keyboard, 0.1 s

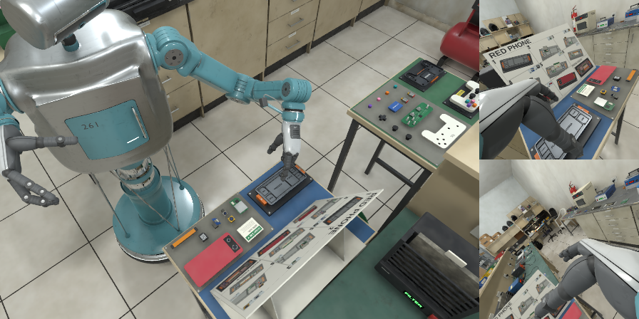R -344 502 349, 97 23 -9, -13 19 -97, 96, tips 15 -12 123, 21 106 124, 4 106 125. L 93 816 573, -35 92 -17, -31 6 95, 66, tips 15 10 124, 15 -99 125, 6 -43 74. Base. Camera 930, -2 81 59, 100 2 0

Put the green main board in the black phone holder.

L> a5 f3 s4 k1 e3 l3 x16 thumb 0 -3 0 index 0 3 -4
